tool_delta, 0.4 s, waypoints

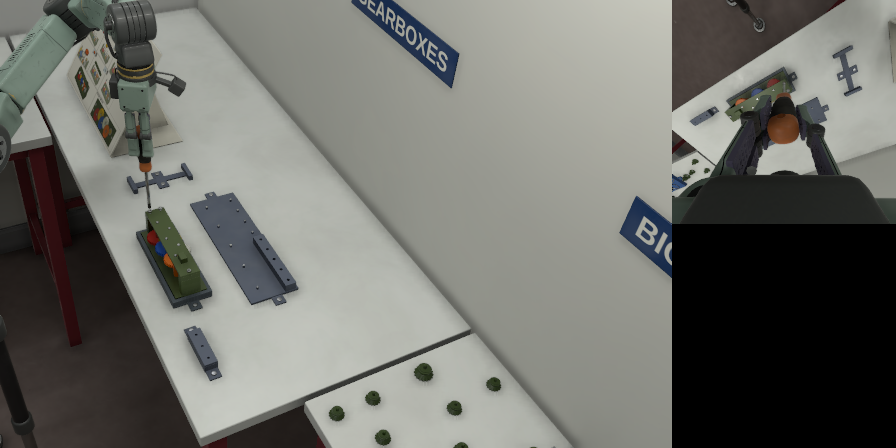R -290 868 1188, 0 100 0, -1 0 100, 31. Base. Camera 1921, 6 66 75, 100 -9 0

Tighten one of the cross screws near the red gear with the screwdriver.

R500500500500500465471 B500500500
